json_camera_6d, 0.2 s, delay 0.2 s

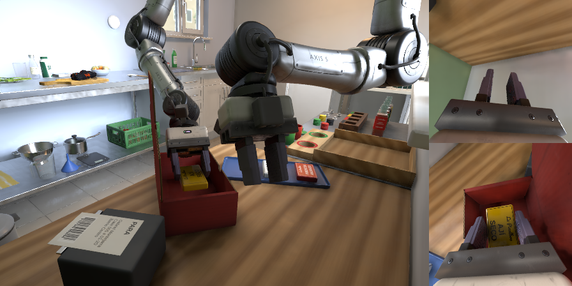R -50 63 554, 19 87 -46, -96 8 -26, 54. L 67 43 337, 12 98 -17, 96 -8 26, 28. Camera 346, 3 -93 -36
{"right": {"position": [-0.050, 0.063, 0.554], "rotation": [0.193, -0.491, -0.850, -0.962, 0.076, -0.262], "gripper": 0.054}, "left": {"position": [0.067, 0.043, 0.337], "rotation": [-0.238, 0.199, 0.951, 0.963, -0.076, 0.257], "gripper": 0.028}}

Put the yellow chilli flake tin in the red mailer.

{"right": {"position": [-0.052, 0.112, 0.573], "rotation": [0.193, -0.490, -0.850, -0.963, 0.074, -0.261], "gripper": 0.049}, "left": {"position": [0.067, 0.043, 0.337], "rotation": [-0.238, 0.199, 0.951, 0.963, -0.076, 0.257], "gripper": 0.028}}
